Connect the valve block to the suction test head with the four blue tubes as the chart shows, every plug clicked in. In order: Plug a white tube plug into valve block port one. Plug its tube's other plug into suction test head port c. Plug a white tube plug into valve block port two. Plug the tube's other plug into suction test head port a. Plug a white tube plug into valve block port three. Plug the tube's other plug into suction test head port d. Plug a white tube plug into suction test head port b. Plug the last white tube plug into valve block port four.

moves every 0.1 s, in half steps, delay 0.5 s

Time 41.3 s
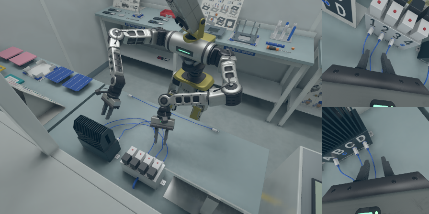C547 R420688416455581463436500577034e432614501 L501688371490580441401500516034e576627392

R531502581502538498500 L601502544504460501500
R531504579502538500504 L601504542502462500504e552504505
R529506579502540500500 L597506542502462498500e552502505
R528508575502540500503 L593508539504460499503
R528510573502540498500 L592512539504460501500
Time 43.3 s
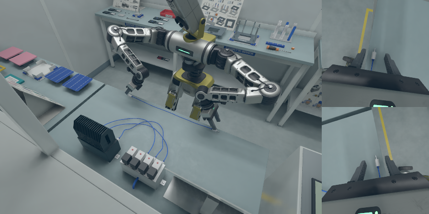C547 R444695475450582529550500587054e429615507 L575695402546585473450500414054e618634399

R500542500e497534494 L498540500e488506496
R498540500e494542497 L498540500
R498532500e494534501 L500532498
R500522500 L500522500
R502514500 L500514500
hold
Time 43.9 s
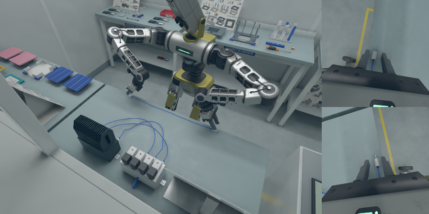C547 R444700475450582528549500587034e429619505 L574700402546585474450500413034e616636398

L500502500
R500500500498500500466 L500500500500500500466
hold
R498500500500500500500
hold
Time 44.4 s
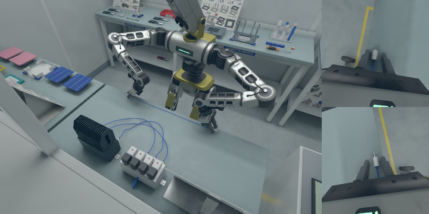C547 R444707475450582529549499587034e429624504 L574707402546585474450500413034e614637398

hold
hold
R501482496500498500500 L494484499500502500500
R499466490500494500500 L486466496500506500500
R499458476500482500500 L471458492500518500500
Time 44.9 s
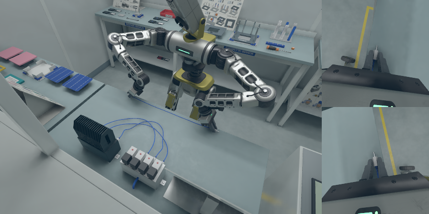C547 R443707475450582528549500587014e429624505 L574707402546585474450500413014e614637398

R497458463500470500500 L455458488500530500500
R496464455500462500500 L442464484500536500500
R497470449500462500500 L434470481500538500500
R496476441500462500500 L426476478500538500500
R495480435500462502500e512480484 L420480477500538500500
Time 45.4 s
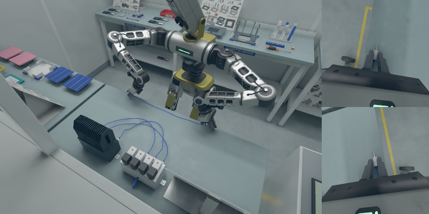C547 R443701473449582525544500590014e429621505 L571701401544585471445500416014e613635397

R495484431500462502500e510482485 L413484476500538500500
R494486426500462500500e510488485 L407486473500538500500
R495490421500462500500e510494483 L401490472500538502500
R493492418498462500500e510496483 L399492472500538502500
R495496417498462500500 L397496470500538502500
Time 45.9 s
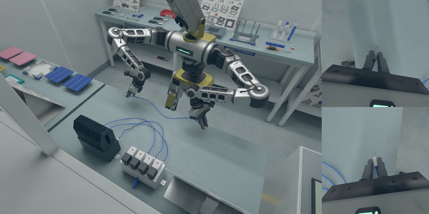C547 R442693457442582504507500600014e431615503 L551693396531585457418501443014e601632393

R493498416498462500500 L395498469498538502500e441490500
R493502416500460500500 L395502469498538502500e439492504
R493502418500462500500 L397504470500538500500
R495506419498462500500 L399506468500538500500
R493508420498462500500 L403506468500538502500
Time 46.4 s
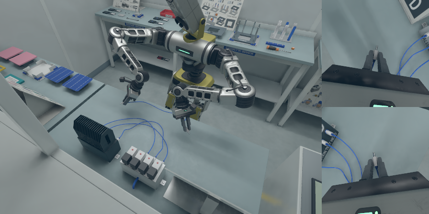C547 R440691435445582484472500596014e434614498 L524691388514585449403500474014e584630391

R492510424500462500500 L409510469500538502500
R494510428500462500500 L415512470500538502500
R495512435498462500500 L423514471500540502500
R492514440498462500500e506518489 L431514472500538502500
R491518448498464500500e506518489 L441516476500536502500
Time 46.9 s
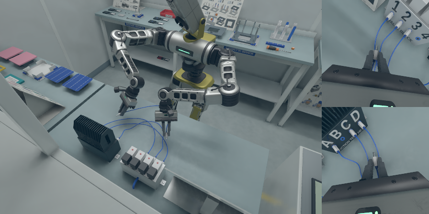C547 R438692416452582468444500583014e437617492 L500692381498585447400501505014e569629393

R492518454500468500500 L451518477500532502500
R493516465500478500500 L467518479500522502500
R493514475500486500500 L478516481500512500500
R496510487 L489510490500506500500
hold
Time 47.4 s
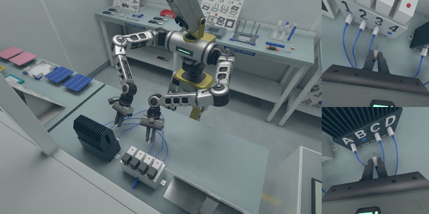C547 R436696397467582452417500556014e439622488 L478696373478584451409500541014e561632395

hold
L502500498
hold
hold
R495498491 L497500490
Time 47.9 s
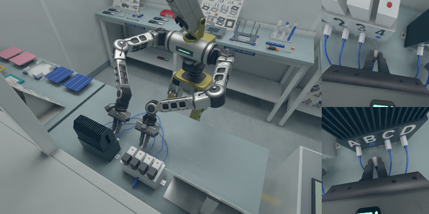C547 R435698393472582450413500549014e440626486 L474699371474584453413500549014e559635396

R488498482500500498500 L493498481
R489500478 L489500478
R491502481 L488500482
R492500483 L490500484
R492500487 L494498487
R493500489 L495500489
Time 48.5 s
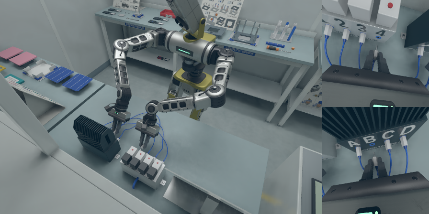C547 R434698392471582450413500549014e441627485 L474698369474584453413500549014e558635396

R495500489 L493500489
R492500487 L494500487
R492500487 L492500485
R488500482 L491500481
R488500482 L491500481
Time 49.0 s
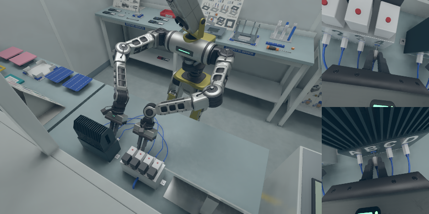C547 R431698387472582450413500549014e443629482 L471698365474584453413500549014e556636397

R489500480 L489500478
R487500478 L489500476
hold
R490498484 L492500483
hold
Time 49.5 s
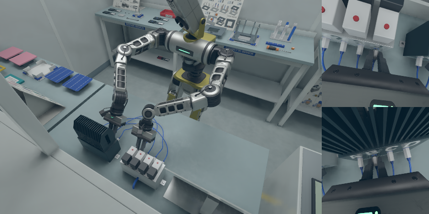C547 R430698385473583451413500549014e445631480 L470698363474585454413500549014e553636399

hold
R495498493 L497500494
R500498502 L502500502
R501498504 Le505488497
L502498502
R502498502
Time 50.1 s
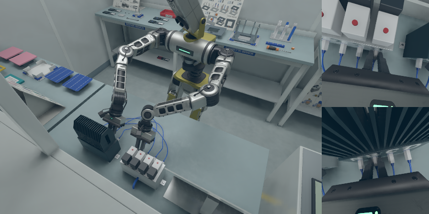C547 R430698384473583451413500549014e446632479 L470698362475585454413500549014e553637399

hold
R502498502500500500516 L502498502500500500516
hold
hold
hold
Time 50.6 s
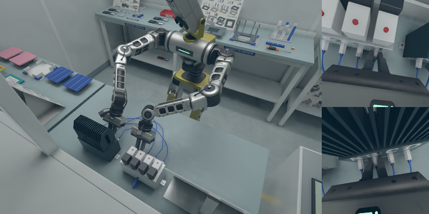C547 R430698384472582450413500549014e445631480 L470698362474584453413500549014e554635398

R500500502 L500500500
R505488509 L505488509
R509474519 L512474518
R515454536 L522454531
R517442551500500500524 L530442543500500500524
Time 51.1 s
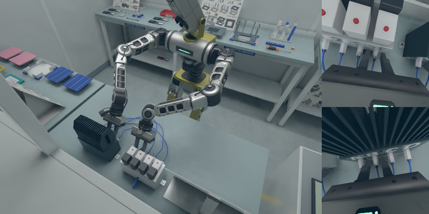C547 R430698385472582450413500549030e445630481 L470698362474584453413500549030e554635398

R518436561e469436552 L541436550
R517440567500500500531 L547440551502500500528
R515448567 L550448547
R511456564502500500504 L547456543500498498504
R508468547 L536470531
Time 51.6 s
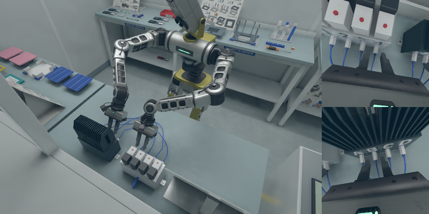C547 R433689392472582450413500549045e439622487 L474690368473584453413500549048e560629396

R504482529 L524482519
R502494514 L513494508
hold
hold
L500500500
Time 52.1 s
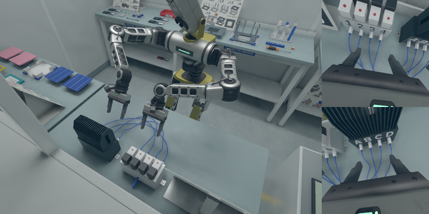C547 R437676409472582450413500549080e433610502 L487676380474584453413500549080e571622393

hold
hold
hold
hold
hold
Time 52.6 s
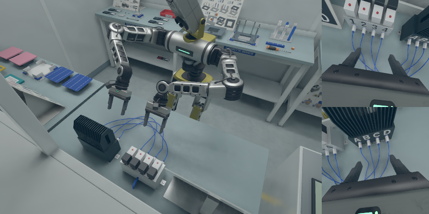C547 R437676410472582450413500549080e432610503 L488676381474584453413500548080e572621393

hold
hold
hold
hold
hold
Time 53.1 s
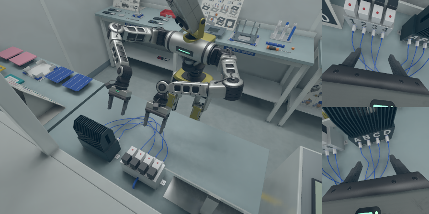C547 R437676410472582450413500549080e432610503 L488676381474584453413500548080e572621393

done
